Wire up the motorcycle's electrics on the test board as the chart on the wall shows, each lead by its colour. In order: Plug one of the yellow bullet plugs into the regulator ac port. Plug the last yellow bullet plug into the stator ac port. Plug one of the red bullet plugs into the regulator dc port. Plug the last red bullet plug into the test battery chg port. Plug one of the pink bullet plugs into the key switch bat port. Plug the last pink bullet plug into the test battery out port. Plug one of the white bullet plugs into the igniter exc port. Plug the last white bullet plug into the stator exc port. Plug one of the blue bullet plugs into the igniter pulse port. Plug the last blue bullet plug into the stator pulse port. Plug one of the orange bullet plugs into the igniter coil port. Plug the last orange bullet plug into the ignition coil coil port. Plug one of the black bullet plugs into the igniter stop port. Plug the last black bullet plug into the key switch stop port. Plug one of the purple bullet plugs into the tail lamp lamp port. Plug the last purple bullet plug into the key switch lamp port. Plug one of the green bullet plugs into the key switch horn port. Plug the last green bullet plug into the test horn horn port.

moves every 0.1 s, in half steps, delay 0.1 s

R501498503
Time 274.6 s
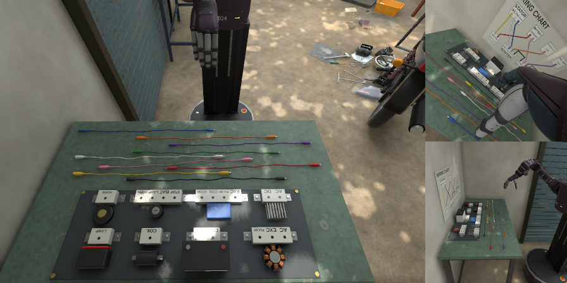C555 R497576376500600500504500400081t513490603i518589604m503590605r489590602l476588586e441534439

B502502502
B509507505
R504500500 B518515511
B528522517
B536529522
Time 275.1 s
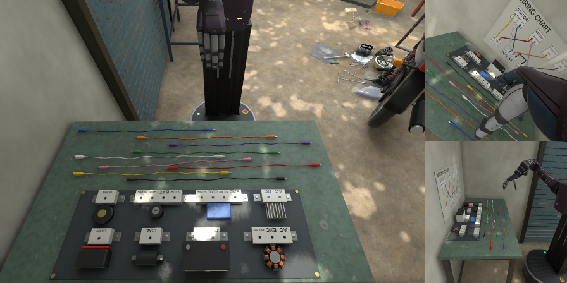C555 R503575372501600500506500400081t513490603i518589604m503590605r489590602l476588586e445534435

R506502496 B543535526
B548540530
B551542532
B553545534
B554545534
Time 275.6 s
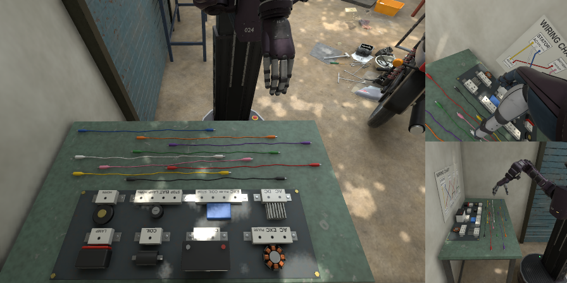C555 R539576348500600500516500401081t513490603i518589604m503590605r489590602l476588586e472534408

B552543533
B549540530
B544537527
B539532524
B531525520
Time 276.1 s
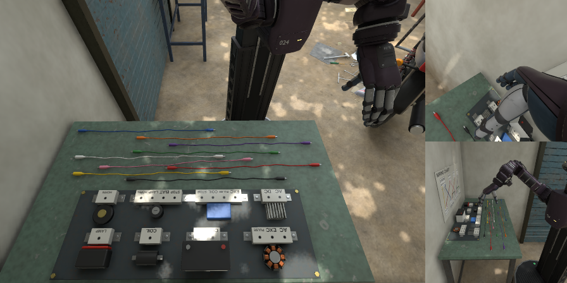C555 R579576328500600500526500404081t513490603i518589604m503590605r489590602l476588586e507534379

B523518514
B513511508
hold
hold
hold
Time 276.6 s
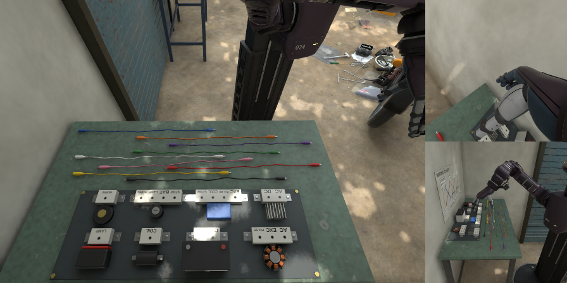C555 R593576322500600500530500405081t513490603i518589604m503590605r489590602l476588586e521534369

hold
hold
hold
hold
hold
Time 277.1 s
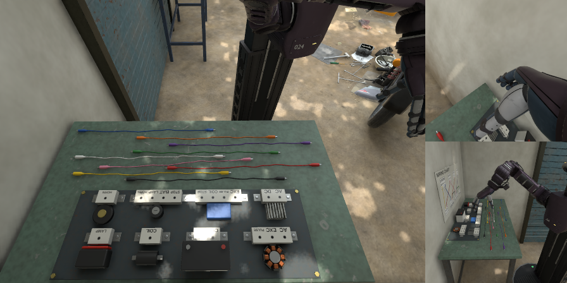C555 R593576322500600500530500405081t513490603i518589604m503590605r489590602l476588586e521534369

hold
Ri499500500m500489500r500496501
Ri497500500m500467492r500476499l501487505
Ri496500500m501452473r501449481l504461502
Ri496500500m502460461r502450459l506447481
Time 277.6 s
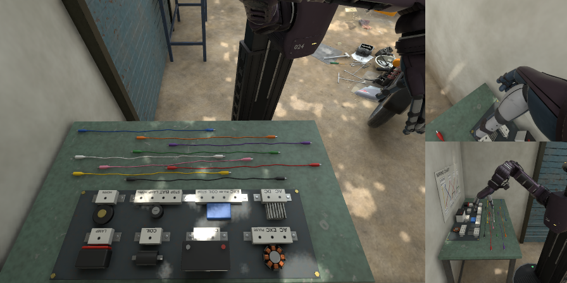C555 R592576322500600500530500405076t513490603i516589604m503567602r489575603l477580589e521534369

Rm502480466r503470456l505460461
Rr502493471l503483465
hold
Rl500501494
Rr500500499
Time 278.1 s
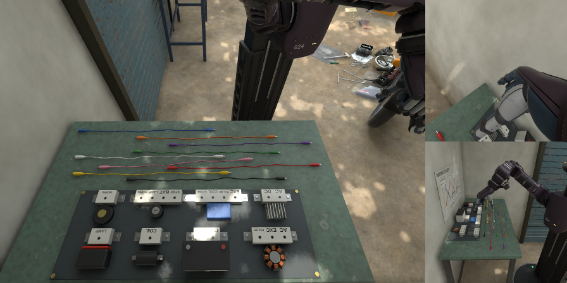C555 R592576322500600500530500405060t513490603i513588604m505537563r492534556l482532553e521534369

R501500503e499496497
R501502503e497490497
Re498484495
Re496478492
Re497474490
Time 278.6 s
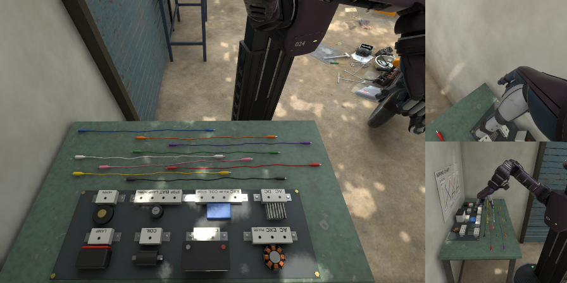C555 R592576322500600500530500405060t513489603i513588604m505537563r492534556l482533551e521532369

Re497472490
Re499476491
R501498503e498478493
Re498480493
Re500484496
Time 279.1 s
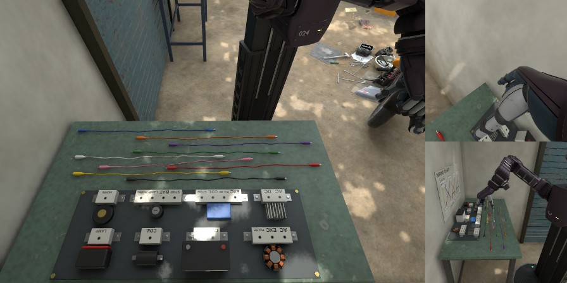C555 R592576322500600500530500405060t513489603i513588604m505537563r492534556l482533551e521526366

R501498503
hold
hold
R503498503
R507502505503500497500
R515508512509500493500
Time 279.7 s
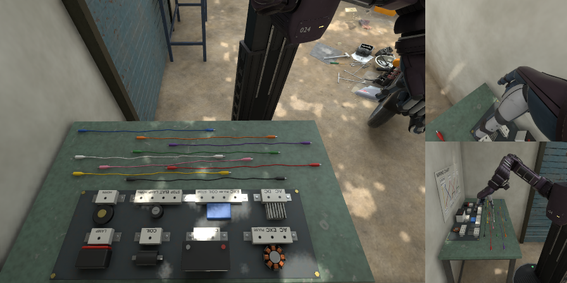C555 R592576322500600500530500405060t513489603i513588604m505537563r492534556l482533551e521524366

R522516521516502485500
R532520529523504479500
R541524539532506471500
R549526546541508464500e493544478
R555524553548510458500e490556475
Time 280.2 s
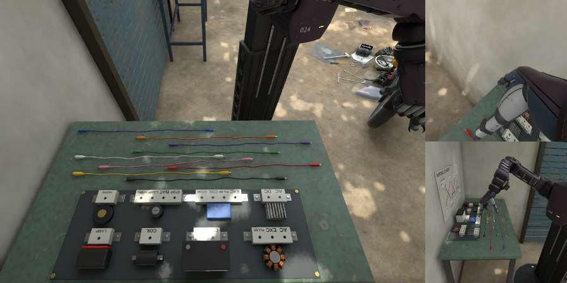C555 R599580328514598515528511405060t513489603i513588604m505537563r492534556l482533551e521528364

R557516558555514454500e488564476
R559508560566518450500e489568479
R559496560573524446500e485576482
R555482553583528443500e482584485
R545468540590532442500e476590491
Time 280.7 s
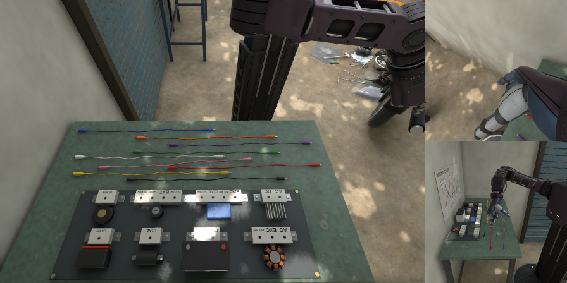C555 R615582344557561555527550417060t513489603i513588604m505537563r492534556l482533551e519543358

R535456521599536441500e474596497
R519448501605540443500
R501444475611544443500e465600513
R478446449617546443500e464604521
R456458424623548444500e459600530
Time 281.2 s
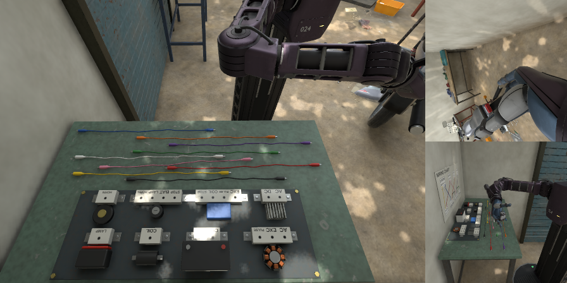C555 R621568344585475546542585468060t513489603i513588604m505537563r492534556l482533551e513564358

R432474402625548444500e457594540
R410498387627548445500
R386522381628548443500
R366548379628548443500
R348572386628548443500
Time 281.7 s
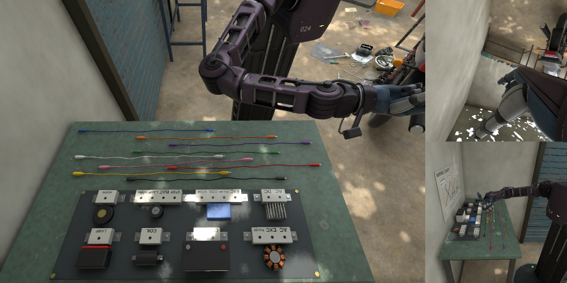C555 R600564316562435457578556527060t513489603i513588604m505537563r492534556l482533551e502586367

R337592399624548442500
R329610419620548440500
R327622442615548438500
R328626468608548438500
R339622491601548442500
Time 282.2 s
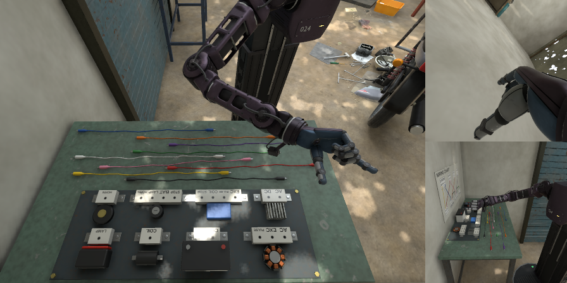C555 R557591293512496401598483513060t513489603i513588604m505537563r492534556l482533551e490597384

R346616511596548442500e455502569
R362602527589546444500e460496562
R372590540586548440500e466494558
R382574548583552439500e468486552
R395558553581552438500e472484545
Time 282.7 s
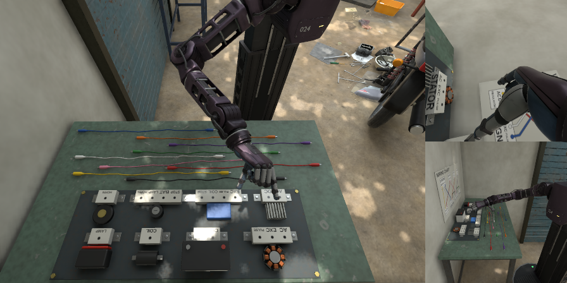C555 R524618297494563422577453456060t513489603i513588604m505537563r492534556l482533551e479598400

R413540555575550441500e478482537
R430524557568546442500e481484534
R447512557560542448500
R462504556554536452500
R473496550545528459500
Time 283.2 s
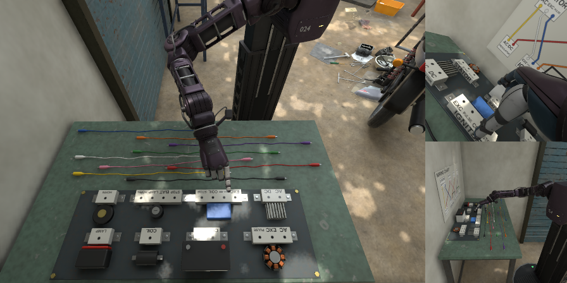C555 R503628314517595475523472407060t513489603i513588604m505537563r492534556l482533551e474594410

R482490542539524465500
R487488536532520471500e489482511
R493490530525514477500e491482507
R497492520519510484500
R500494513512506490500
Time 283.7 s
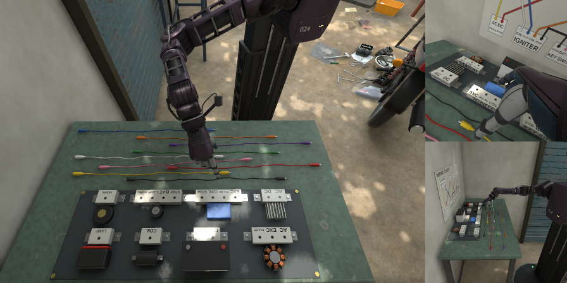C555 R500627323538592496503494400060t513489603i513588604m505537563r492534556l482533551e471590414

hold
R501498503
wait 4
R504498501
hold
R504498501
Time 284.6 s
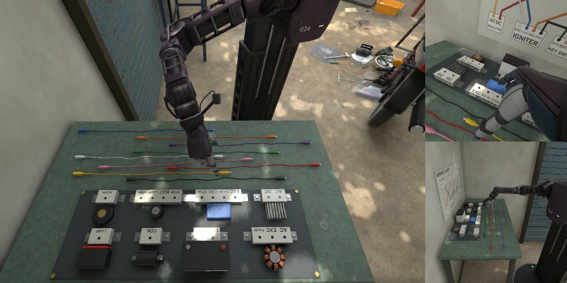C555 R500626325542591500500500400060t513489603i513588604m505537563r492534556l482533551e471589414

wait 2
Rt500502501i500498501
Rt500509500i500491498
Rt500511496i500488493
Rt500512494i500488488
Ri500490488
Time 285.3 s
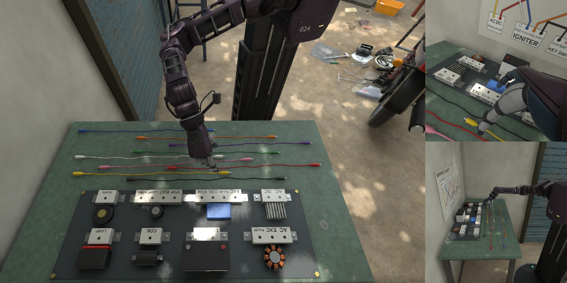C555 R500626325542591500500500400049t512495603i513578603m505537563r492534556l482533551e471589414

Ri501490493
Ri501489497
Rt498495490i501488500
Rt499500488i500495500
Rt500509491i501495500
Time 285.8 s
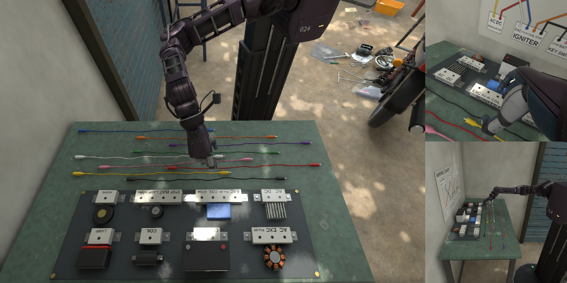C555 R500626325542591500500500400030t513506598i514559592m505537563r492534556l482533551e471589414

Rt501511494
Rt501509497i500497500
Rt501511499
Rt500502499i501496498m500500499l500500499
Rt500497500i500499500
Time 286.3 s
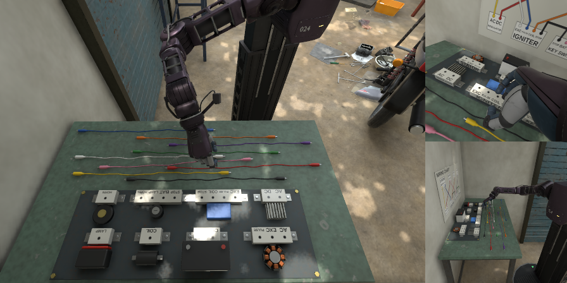C555 R500626325542591500500500400014t514520591i514555592m506537563r492534556l482533551e471589414

Rt500501500
hold
Ri500501500
Rt501503500i500500499
Rt501507497i501492496m500500499r500500499l501500499
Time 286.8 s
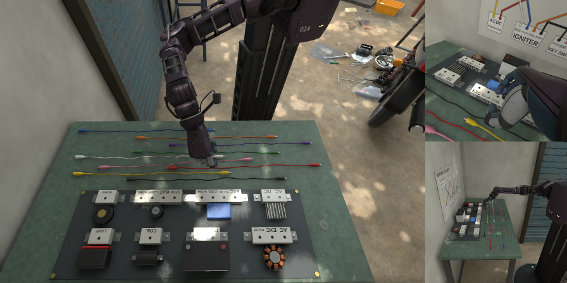C555 R500626325542591500500500400012t514522591i515555591m506537562r492534556l482533550e471589414

Rt500501500i500499500m500500501r499500500l501500500
Ri500502501m500500501
Rt500498501i499505502l500500501
hold
Rr501500500
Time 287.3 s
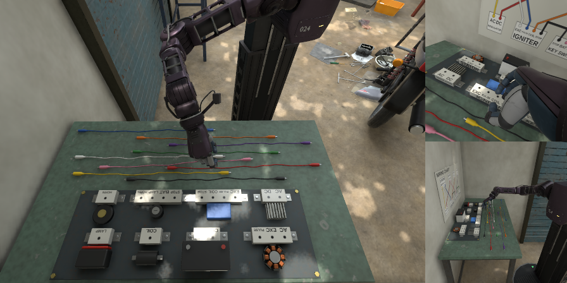C555 R500626325542591500500500400009t514523590i515554591m506537563r491534555l482533550e471589414

hold
R504504501
R509520503
R517544506
R526580510
R533606510
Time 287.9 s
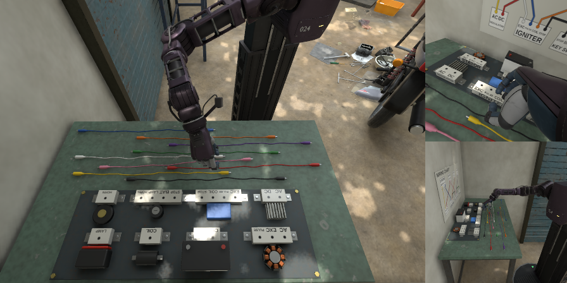C555 R502631325542591500500500400010t515524590i514555591m506537563r492534555l482533550e471591415

R532620512
R526610510
R519584507
R509552503
R504532501
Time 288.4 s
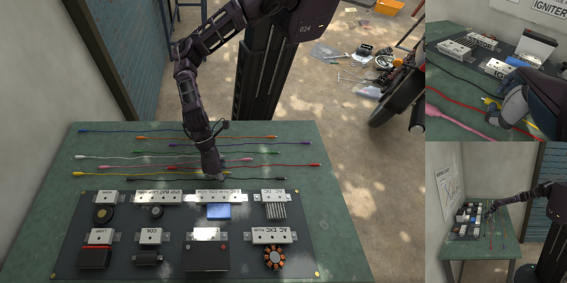C555 R508656327542591500501500400010t515524590i514555591m506537563r492534555l482533550e477603415

R502520501
hold
R501508503
R501508503i500501502
hold
Rt500502500i500500502
Rt500505501i500497502
Rt500505500
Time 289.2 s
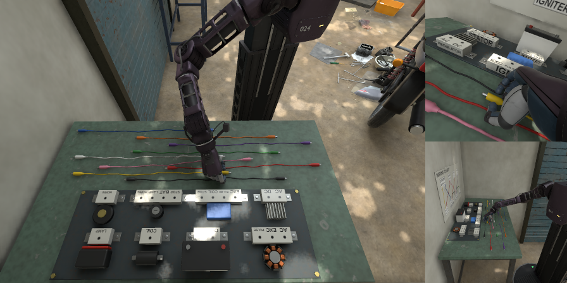C555 R508659327542591499500499400009t515523590i515554590m506537563r492534555l482533550e479605415

Ri499501501
hold
hold
Rt500498500i500500501
Rt500504497i501493498m500500498r500500499l500500499
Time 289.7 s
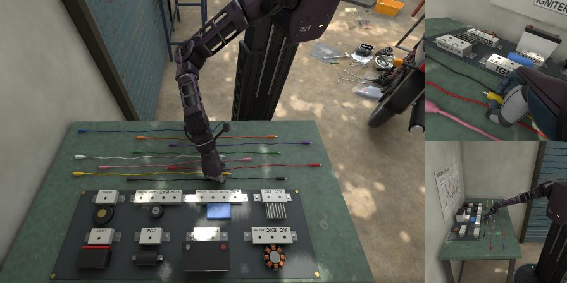C555 R508659327542591499500499400005t515528590i515554590m506537563r492534555l482533550e479606415

Rt499503500i500497501m499500500r499500500l500500499
Rt499503501i499502502l501500500
Rt500500501i500499501
Rt501509495i502490496m500500498r500500498l500500499
Rt502517489i503482490l500500498
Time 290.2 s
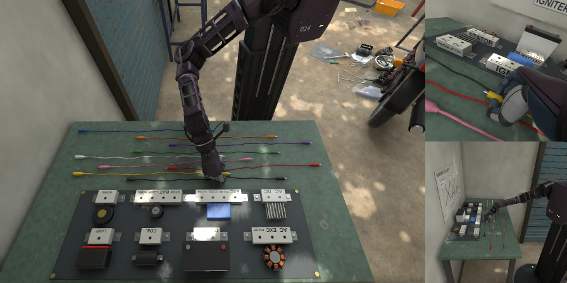C555 R508659327542591499500499400001t515530590i515552590m505537562r491534555l483533550e479606415

Rt503520487i504481488m501500497
Rm501500497r500500498l501500498
R503494503i503481489r500500498l501500498
R504478501500500500500i504480488m500500497r500500498
R506454500493494506500t502519486r500500498l500500498
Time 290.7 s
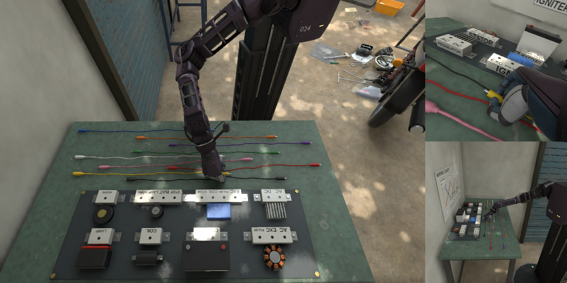C555 R508659327542591500500499400000t516532589i515551590m506537558r492533552l483533547e479605415

R513430500484484515500
R525416501472472530500t502520485i504480485m500500498r500500498l500500498
R538412501460462538500
R553422501453454546500
R566438501452452548500m500500498r500501498l500501499
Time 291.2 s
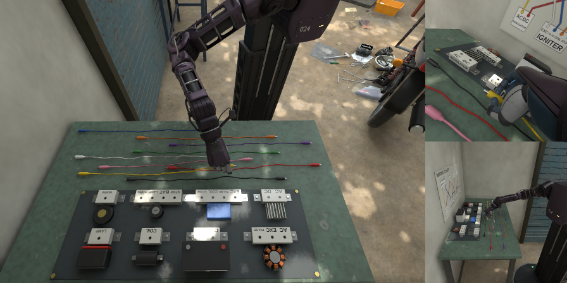C555 R511643327527596489518484403000t516532590i516550591m506537555r492533550l482533545e474598417

R578458501451452550500
R585474502450452549500
R589486501450450549500
R587496501450452549500
R587500496449450551500
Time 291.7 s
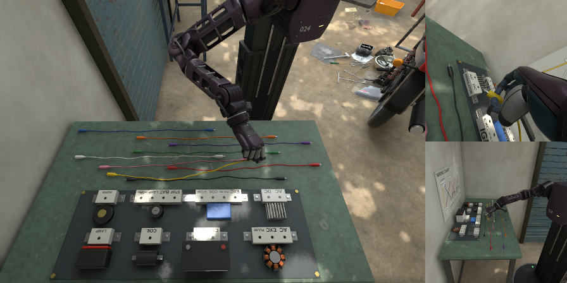C555 R528633326498589454565466432000t516532590i516550591m506537553r492534548l482534544e475600416

R586500492450452549500
R574500472452452548500
R562502448452452548500
R538514422455454545500
R516528410459460540500
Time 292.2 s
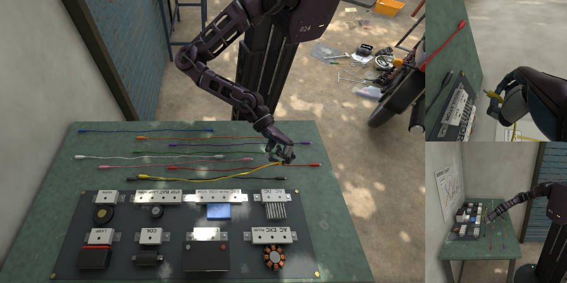C555 R547632320492558419596482478000t516532590i516550591m506537553r492534548l482534544e481604406

R500534419471472527500
R496530443
R497520469
R498510489
R499502497
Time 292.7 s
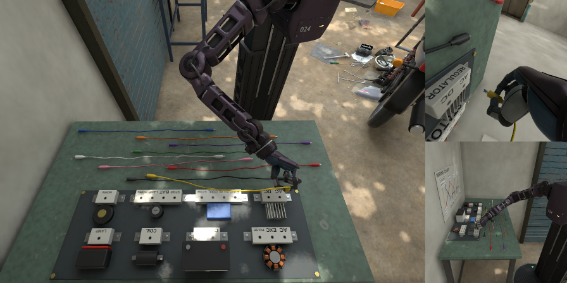C555 R550638303500539408600500500000t516532590i516550591m506537553r492534548l482534544e486601392

hold
hold
R499510502496500500500
R497520501491500501500
R495528502489500500500
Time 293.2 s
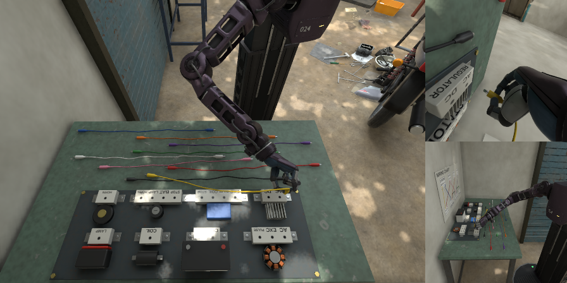C555 R549639302500538407600500500000t516532590i516550591m506537553r492534548l482534544e486601392

R495526502489500500500
R497524503
R499520502
R502516501
R502514501
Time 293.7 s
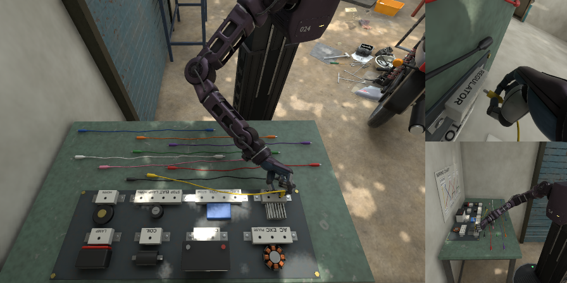C555 R548645302500532405600499500000t516532590i516550591m506537553r492534548l482534544e489608395

R502512501504502500500
R501512503
R501510503504500500500
hold
hold
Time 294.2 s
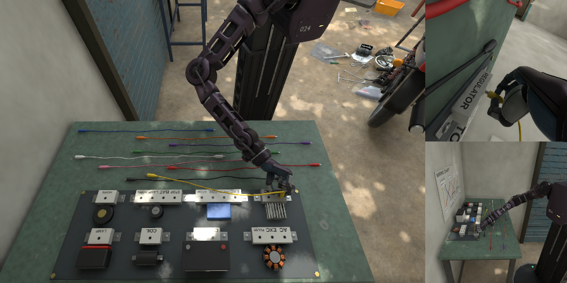C555 R548647302500534406600499500000t515532590i516550591m506537553r492534548l482534544e490608395

hold
hold
R501510503
R501514503t504520484i504480486m500501499r500501499l500501499
R501518503
R502520501
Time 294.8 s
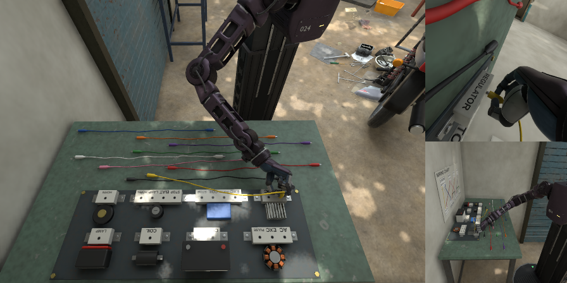C555 R548647303500534406600499500000t514532590i515550591m506537553r492535547l482534543e490608394

R502522501
R500522500t506521484r499501500
R500518500
hold
hold
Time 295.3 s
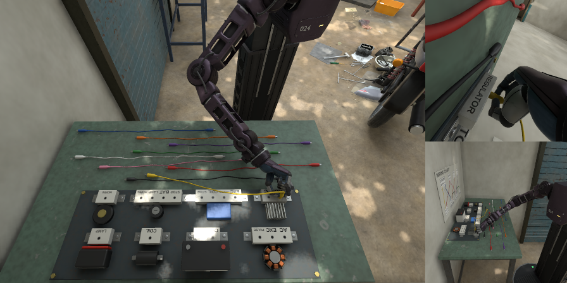C555 R548649303500534406600499500000t513532590i515550591m506538552r491535547l482535543e491609395

R500504500
R502494501
R502492501
hold
hold
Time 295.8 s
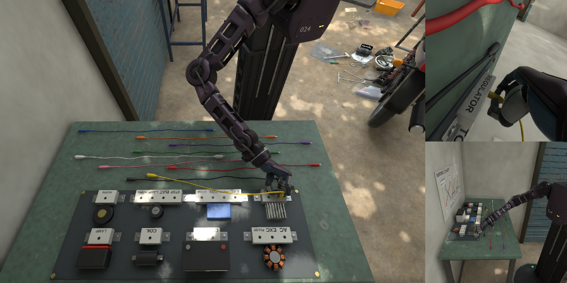C555 R548648303500535406600499500000t515532590i515550591m506538552r491536547l482535543e490608395

R501494503500500500500
hold
hold
R499504502
R499512502
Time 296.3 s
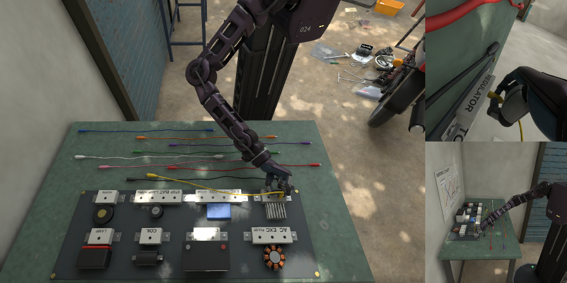C555 R548648303500535406600499500000t515532590i515550591m506538552r491536547l482535543e490608395

R497518501
R497522501
R496522500
R496522500
hold
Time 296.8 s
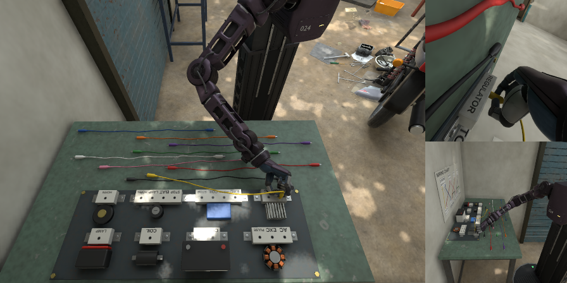C555 R548649303501534406600498500000t513532590i515550591m506538552r491536547l482535543e491609394

R496522500t505520485
hold
hold
R498510499t503511494i502488494
R500500500500500500500t501500500i500499500
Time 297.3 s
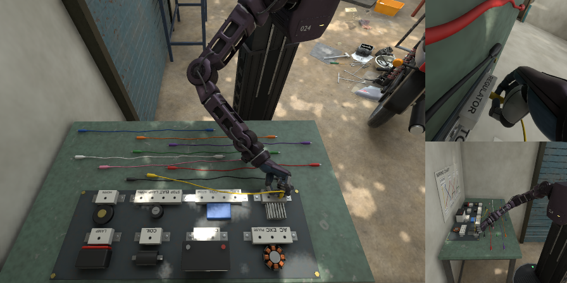C555 R548649303501535406600499500000t512533589i515550591m506538552r491536547l482535543e490609394

R502498501t501498500i500502500
R501498503t500495500i499504500
R501496515t500492501i499505500m500499502r500500501l500500501
R500486530499502502500t500492501i499505500m500499505r500499504l501498502
R492462550500508500500t501496501i500501500r500499503l501498504
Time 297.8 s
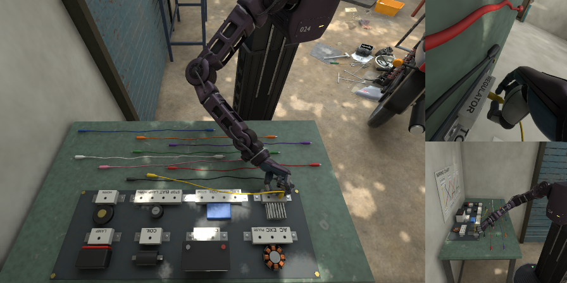C555 R548648304500535406600499500007t513527590i514555592m506537553r491536548l481535543e490609396

R479438563501518498500m500500505r500499505l500499503
R451420557504532495500t501500500m500500505l500500502
R425420540507544494500m500500505r500499504l500501503
R400440522507552492500
R384468512507558492500r500500502l500500501
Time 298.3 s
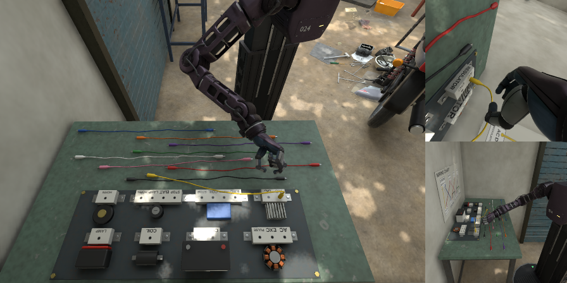C555 R536633316480538410597496477010t514524590i515555592m506537562r491534554l482534548e483610412

R376488507507562492500l500500501
R376496505507564492500e535544545
R376498505507566492500
R378500506508566490500
R377500503510568491500
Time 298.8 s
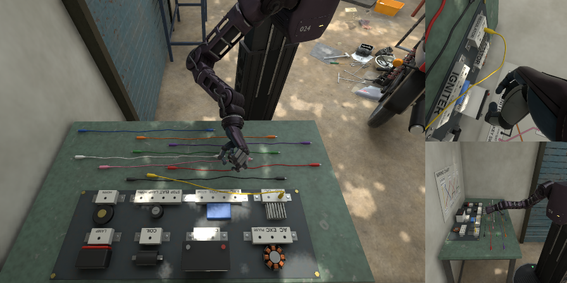C555 R508630319446546429577493436010t514524590i515555592m506537562r491534555l481534549e487617424

R377502503510566491500
R377502503510566491500l501499500
R375506504508566490500
R376514507507564492500
R376524507509560493500l500500501
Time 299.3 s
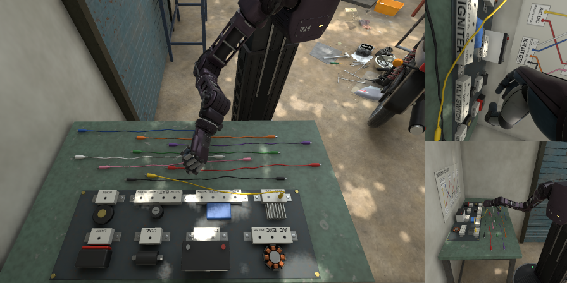C555 R473631322421556475526494404009t514524590i515555592m506537562r491534555l482533549e494622420

R381534509509554493500
R388540507507548494500
R416534507504534495500
R445524505503522497500
R476512502
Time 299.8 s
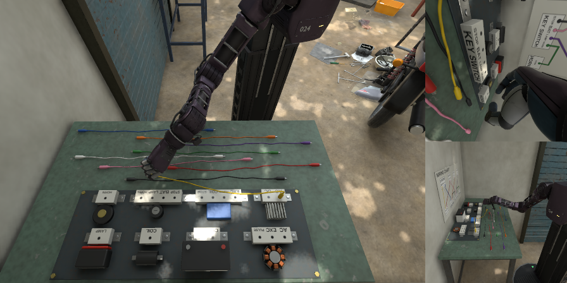C555 R447639325421561509488500401010t514524590i515555592m506537562r491534555l482533550e496621409

R491504501500504500500
hold
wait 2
R504514501
R504532501500502500500
R503558503
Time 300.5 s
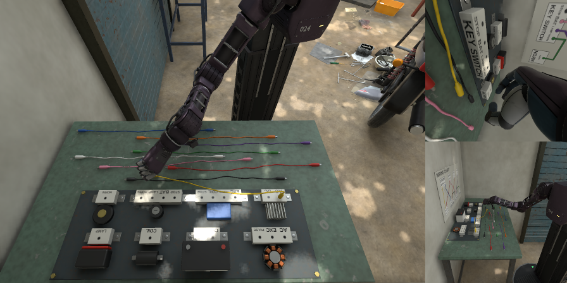C555 R445640325422561512485500401009t514524590i515555592m506537562r491534555l482533550e496621408

R502572505500504500500
R502568505
R503546503
R504528501
R504520501
